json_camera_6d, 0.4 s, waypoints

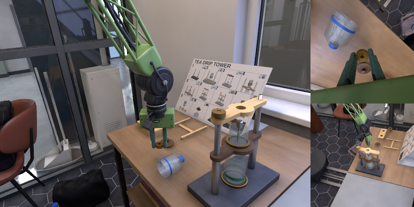R 16 152 673, 8 93 37, -99 3 12, 29. Base. Camera 445, -8 -93 -37
{"arm": {"position": [0.016, 0.152, 0.673], "rotation": [-0.103, 0.373, -0.922, -0.992, 0.032, 0.124], "gripper": 0.029}, "base": [0.000, 0.000, 0.000]}

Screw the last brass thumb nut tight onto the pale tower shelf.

{"arm": {"position": [0.091, 0.079, 0.645], "rotation": [0.376, 0.321, -0.869, -0.923, 0.210, -0.322], "gripper": 0.020}, "base": [0.000, 0.000, 0.000]}
